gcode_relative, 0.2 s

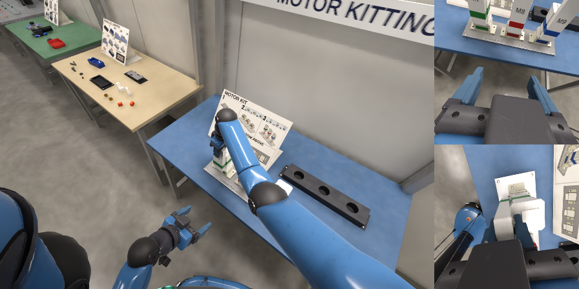R 632 105 212, 8 12 -99, 87 -50 1, 30. L 322 126 224, 68 -38 -62, -48 -88 1, 82. Base. Camera 106 15 903, 63 12 -77, 19 -98 0

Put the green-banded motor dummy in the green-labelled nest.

T1 G91 G1 X-0.7 Y0.0 Z-4.4 A0.0 B0.0 C0.0 S6.8
